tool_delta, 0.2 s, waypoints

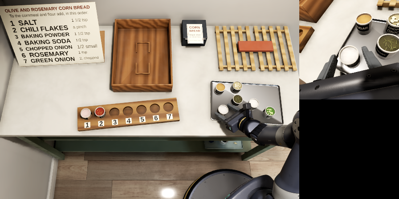R 327 1156 411, -44 62 65, 83 -1 56, 62. Base. Camera 1202, 0 93 37, 100 0 0

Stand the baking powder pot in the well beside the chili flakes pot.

R499500504500500500500 B500500500
